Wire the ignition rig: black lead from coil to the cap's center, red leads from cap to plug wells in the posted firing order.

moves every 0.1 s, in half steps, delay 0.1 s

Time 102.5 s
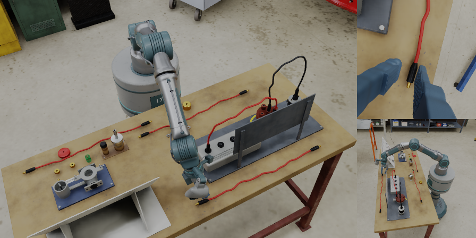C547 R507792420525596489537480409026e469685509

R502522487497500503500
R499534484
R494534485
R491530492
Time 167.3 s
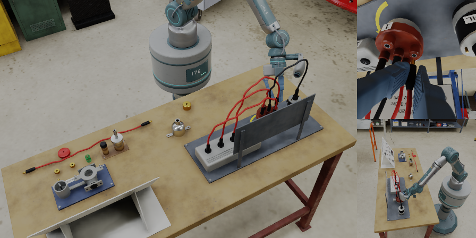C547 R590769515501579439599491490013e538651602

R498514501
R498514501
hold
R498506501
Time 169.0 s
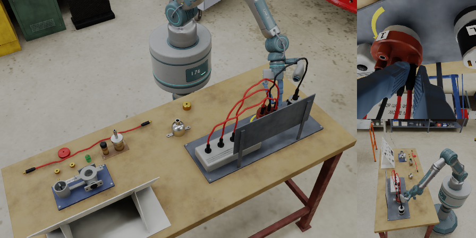C547 R590775516501579439599491490013e540654600

R498498499
R498492499
hold
hold
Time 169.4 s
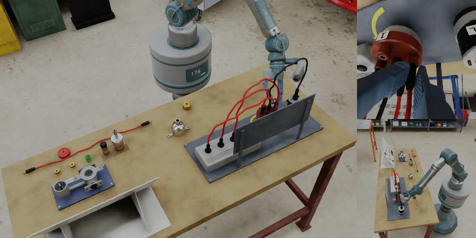C547 R590775516501580440599491490013e540654600

R500494500498500501510
R500494500498500501508
R502496499
hold
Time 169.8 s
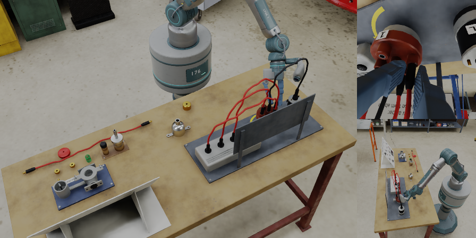C547 R590774515501579439599491490021e540654600

R499498502
hold
hold
hold
R498494528
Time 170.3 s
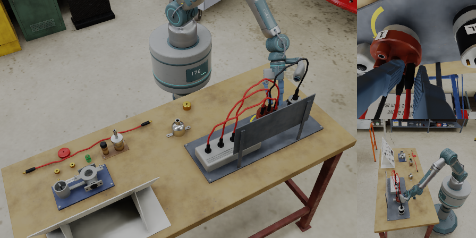C547 R590774516501579439599491490021e540654600

R496490557
R489488586499498498500
R479494602
R466500606503498503500
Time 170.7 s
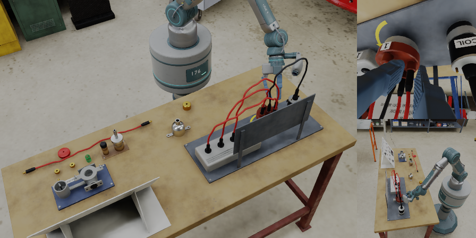C547 R590773526501579439599491490021e539650606

R451506597507498509500
R425510563510502514500
R400510529513510517500
R384510500516516520500
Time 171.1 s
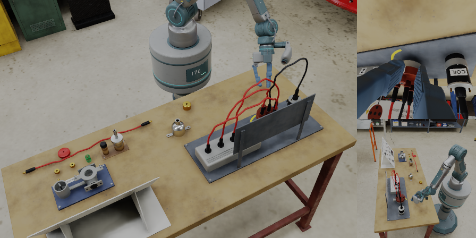C547 R580774545498581441599496491021e535644615

R381510491519520524500
R380508487523522522500
R382506486526524518500
R380506487529528513500
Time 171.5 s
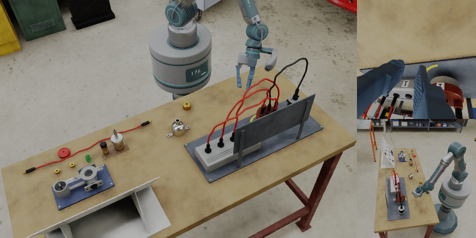C547 R556776544479586454597512479021e528642611

R382508486529528508500
R384510488530530504500
R386508487531530499500
R388506488531532493500
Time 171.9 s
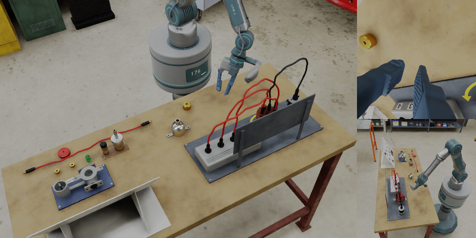C547 R532778541467592478590524464021e520642604

R388506488530532487500
R390506488528534482500
R392506487525534478500
R396506486521532473500
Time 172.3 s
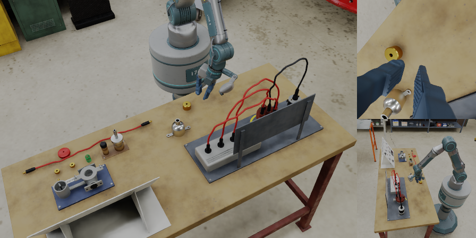C547 R509779539475597506582525449021e507644594

R398506486516532468500
R398508484510532464500
R397506482505530461500
R399506481499528461500
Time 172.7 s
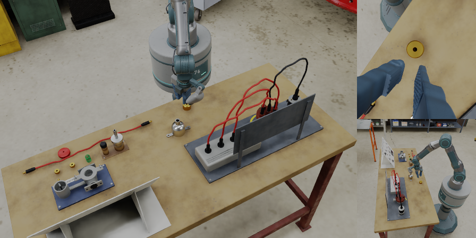C547 R488781535501598521573514433021e488647586

R400506479493528462500
R400508479488528464500
R400510477485526469500
R397514475486524479500
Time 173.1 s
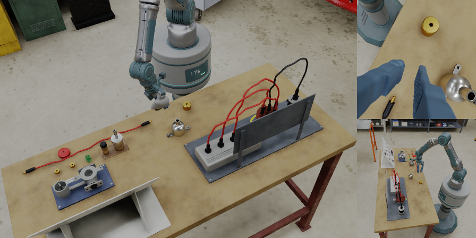C547 R466783530533593514558492419021e467653583

R403520474488520489500
R434530479493512496500
R467534487
R492522494
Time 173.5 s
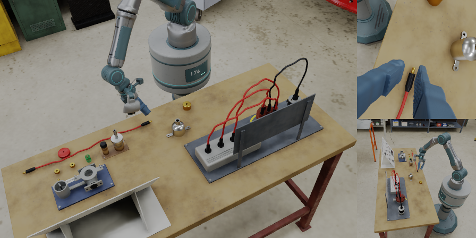C547 R447788525544590501544479413021e452660582

hold
hold
hold
hold
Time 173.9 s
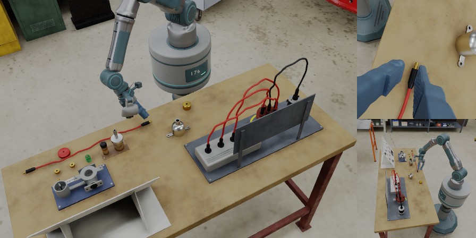C547 R446791524544590501544479413021e451663580

R501498502
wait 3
R509508493499502502504
R514520483497502505500
R512532482
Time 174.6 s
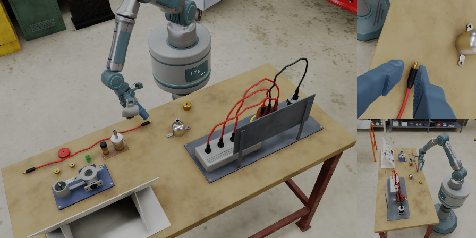C547 R447793523543590500544479412025e451663579

R502536487499500502500
R498532494
R499522496
R502510499
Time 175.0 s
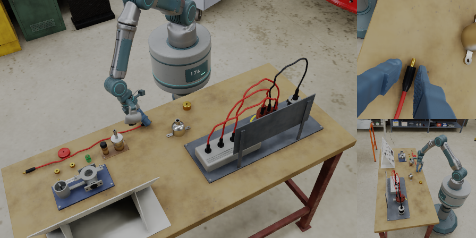C547 R448800520541591500544480412025e451667575

hold
hold
R501502502498500499475
hold
hold
